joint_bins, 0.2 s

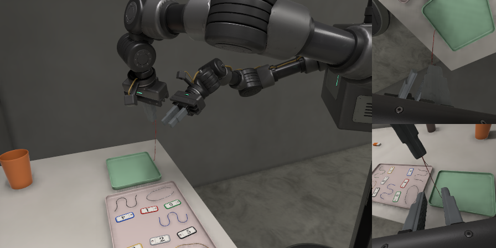R joints 65 -4 -58 77 -45 -28 -112, 609 222 159, 39 79 -48, 90 -44 -1, 24. L joints 110 39 -109 74 -68 34 33, 631 291 198, 8 -42 -90, 98 -11 14, 0. Torso joints 717. Camera 302 928 441, 31 -88 -35, -94 -33 -2

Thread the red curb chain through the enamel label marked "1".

130 126 126 124 129 127 127 56 126 126 130 127 128 129 132 0 128
